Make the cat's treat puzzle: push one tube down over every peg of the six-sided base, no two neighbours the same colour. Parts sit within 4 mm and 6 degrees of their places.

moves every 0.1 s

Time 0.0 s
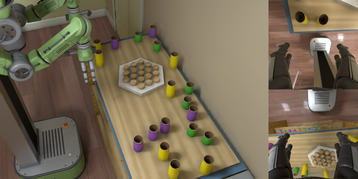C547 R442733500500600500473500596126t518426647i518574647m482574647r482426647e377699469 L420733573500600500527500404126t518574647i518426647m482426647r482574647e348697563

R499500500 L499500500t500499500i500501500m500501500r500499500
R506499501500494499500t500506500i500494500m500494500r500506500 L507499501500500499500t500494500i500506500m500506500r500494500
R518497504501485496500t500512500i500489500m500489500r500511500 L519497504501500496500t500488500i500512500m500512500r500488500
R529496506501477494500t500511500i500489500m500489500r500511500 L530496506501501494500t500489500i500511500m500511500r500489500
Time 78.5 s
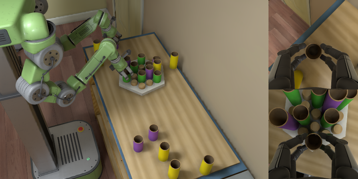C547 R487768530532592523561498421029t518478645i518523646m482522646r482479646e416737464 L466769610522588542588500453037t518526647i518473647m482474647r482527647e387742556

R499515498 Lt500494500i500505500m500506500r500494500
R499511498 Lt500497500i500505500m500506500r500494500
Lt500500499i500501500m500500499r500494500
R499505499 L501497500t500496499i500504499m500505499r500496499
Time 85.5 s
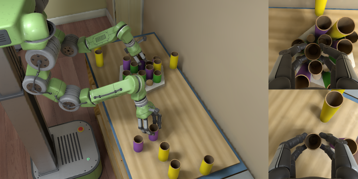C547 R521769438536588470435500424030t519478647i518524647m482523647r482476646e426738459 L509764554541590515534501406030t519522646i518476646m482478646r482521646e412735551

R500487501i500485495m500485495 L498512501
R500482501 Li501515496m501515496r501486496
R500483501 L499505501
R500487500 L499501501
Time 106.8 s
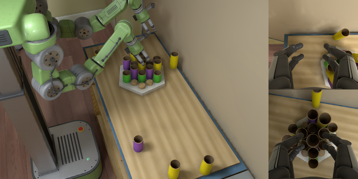C547 R509750542537591521551499414051t519466647i518534647m482535646r482465646e436727482 L522738597545588515530501405056t519536646i518464646m482464647r482537647e429718567

R502486472500513500500m500500501 L527497475500504500500
R502491465500517500500m500499500 L526500474500504500500
R502494462499518499500m500499500 L526502474500504499500
R501496462499518499500 L526503475500504499500
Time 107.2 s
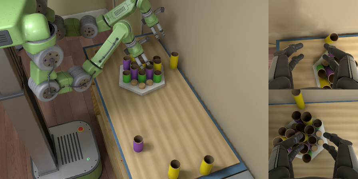C547 R511744527541590511529499404056t518464647i518536647m482536647r482464646e433726478 L536738584545589512524501403056t519536646i518464646m482464647r482537647e438714564

R501497462499519500500 L525505475500504499500
R501498462499519500500 L525507476500504499500
R500499462499519499500 L525509476500504499500
R500500462499519499500 L524511477500504499500
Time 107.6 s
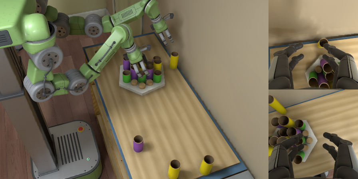C547 R512743510543590499501498400056t518464647i518536647m482536647r482464646e430727473 L547742574545589509518501402056t519536646i518464646m482464647r482537647e446709560

R500500462499519499500 L522514478500503499500
R499500462499519499500 L520516481500503499500
R498501462499518500500 L514517487
R498501462499518500500 L508516492499501499500
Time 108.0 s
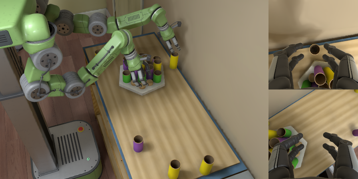C547 R512744493542590487473498404056t518464647i518536647m482536647r482464646e428727469 L557749566546589508514501401056t519536646i518464646m482464647r482537647e451706557

R498501463499519499500 L502514497
R497502463499519499500 L499511500
R497502463500519500500 L498507501
R496502463500518500500 L499504501
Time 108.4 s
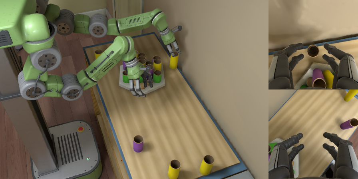C547 R511745476537590475447499415056t518464647i518536647m482536647r482464646e426727466 L558754565546588507514500401056t519536646i518464646m482464647r482537647e452707557

R496502463499518499500
R496502463499519499500
R495504463499519500500
R495504463499518500500 L498499500
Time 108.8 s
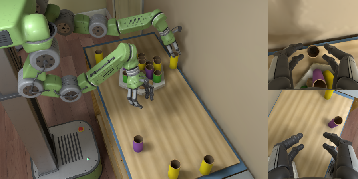C547 R510746459529589466425499433056t518464647i518536647m482536647r482464646e426728463 L558754565547588507514500401056t519536646i518464646m482464647r482537647e452707557

R495504463499518499500
R494504463499518499500
R493506463499519499500
R493507463499519499500
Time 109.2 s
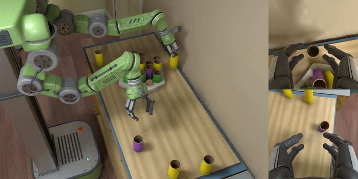C547 R507749442519589458410499457056t518464647i518536647m482536647r482464646e427728461 L558754565547588507514500401056t519536646i518464646m482464647r482537647e451707557

R493507463499518499500
R493509464499517500500
R493513469499515500500
R494515478500512499500
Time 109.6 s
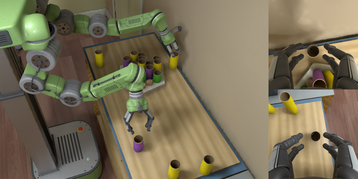C547 R505754426508589454402500481056t518464647i518536647m482536647r482464646e429730459 L558754565547588507514500401056t519536646i518464646m482464647r482537647e451707557

R496513488
R498510497499502500500
R499506501499500500500
R499504501
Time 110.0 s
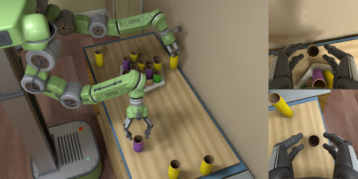C547 R504759423506588454401500487056t518464647i518536647m482536647r482464646e429733458 L558754565547588507514500401056t519536646i518464646m482464647r482537647e451707557

hold
hold
hold
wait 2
R498499502 L498499501
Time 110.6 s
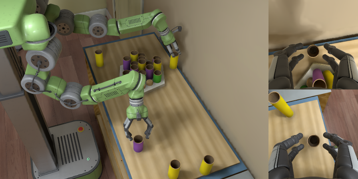C547 R504759423506588454401500487056t518464647i518536647m482536647r482464646e429733458 L558754565547588507514500401056t519536646i518464646m482464647r482537647e451707557

R498499503
L498499501
L498499501
R499499500
R499501500t500503500i500497500m500497500r500502500
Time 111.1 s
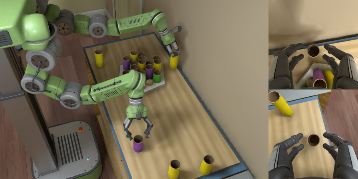C547 R504759424506588454401500487056t518464647i518536647m482536647r482464646e428733458 L557754565546588507514500401056t519536646i518464646m482464647r482537647e451707557

R499509500t500505500i500495500m500495500r500505500
R499518499t500505500i500495500m500495500
R499519499t500505500i500495500m500495500r500505500
R499516500t500505500i500495500m500495500r500504500
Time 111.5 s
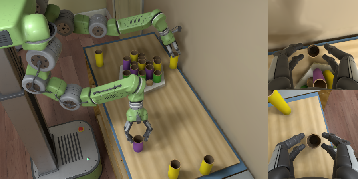C547 R504766423506588454401500487045t518470647i518531647m482531647r482468646e427736458 L557754565547588507514500401056t519536646i518464646m482464647r482537647e451707557

R498511501t500505500i500495500m500495500r500504500
R498506501t500505500i500495500m500495500r500504500
Rt500505500i500495500m500495500r500504500
Rt500505500i500495500m500495500r500504500
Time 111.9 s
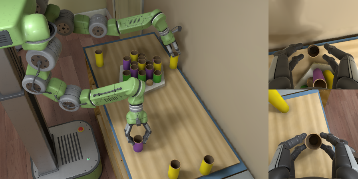C547 R504769423506588454401500487034t518475647i518525647m482526647r482473646e426738459 L557754565547588507514500401056t519536646i518464646m482464647r482537647e451707557

Rt500500499i500495500m500500499r500504501
R500498501i500500499m500501500r500504501
R501494503500498500500t500500499r500501500
R502488508500495500500t500506499i500493498m500493499r500505498
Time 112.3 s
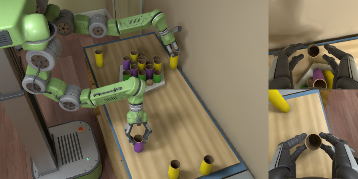C547 R504768424507588454401500486034t518475646i518525646m482526647r482476647e427737459 L557754565546588507514500401056t519536646i518464646m482464647r482537647e451707557

R505483516500491500500t500510498i500487497m500487497r500510496
R509481524500487500500i500487497r500510497
R510482528500483501500t500507498
R510484530500482501500t500507498r500510497
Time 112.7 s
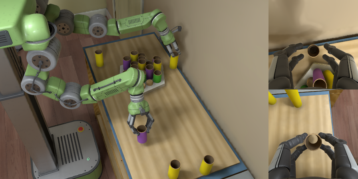C547 R508761433515588456406499467028t518478646i518522646m482523646r482477646e427734460 L557754565547588507514500401056t519536646i518464646m482464647r482537647e451707557

R510485530500482500500t500508497i500487496m500488496r500512496
R509486530501482500500t500507498i500489497m500490497r500510497
R507487530501482500500t500508497i500488496m500488496r500512496
R506488531501482500500t500507498i500489497m500490497r500510497
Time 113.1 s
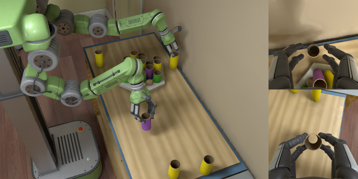C547 R513755447526589462418499443027t519478646i518521646m482523646r482477646e427733462 L557754565546588507514500401056t519536646i518464646m482464647r482537647e451707557

R506488530500482500500t500508498i500488497m500488497r500512497
R505489530500482500500t500507498i500489497m500490497r500510497
R504489530501483501500t499506498i500490497m500491497r500509497
R503490531501482501500
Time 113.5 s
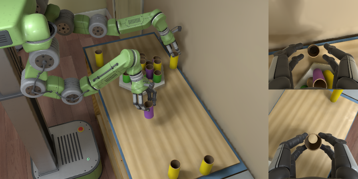C547 R516750460534589470436498423027t519478646i518521646m482523646r482477646e428731464 L557754565546588507514500401056t519536646i518464646m482464647r482537647e451707557

R502490530501482500500
R501490530501482500500r500509498
R500491530501482500500
R499491530501482500500
